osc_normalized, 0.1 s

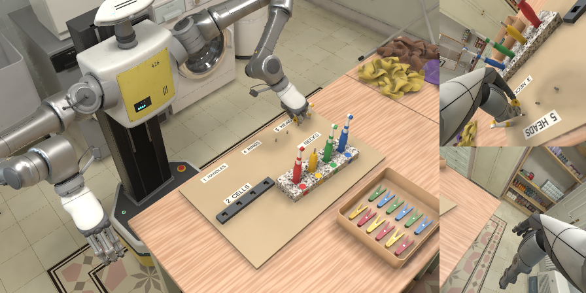R 553 -454 249, 0 0 -100, 98 -17 0, 104, tips 9 -10 133, 25 112 135, 7 113 135, -11 113 131. L 537 320 79, -3 33 -94, -100 4 4, 7, tips 16 -34 134, 17 -67 136, 7 -47 72, -11 -45 64. Base. Camera 1128 -572 1076, -51 45 -73, 70 71 -6

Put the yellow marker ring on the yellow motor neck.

[0.000, 0.000, 0.000, 0.000, 0.000, 0.000, -1.00, 0.000, 0.000, 0.000, 0.000, 0.000, 0.000, 0.000, 0.000, 0.000, 0.000, 0.000, 0.000, 0.088, -0.065, 0.066, -0.183, -0.026, 0.146, 1.00, 0.000, 0.000, 0.000, 0.000, 0.000, 0.000, 0.000, 0.000, 0.000, 0.000, 0.000, 0.000, 0.000, 0.000, 0.000]
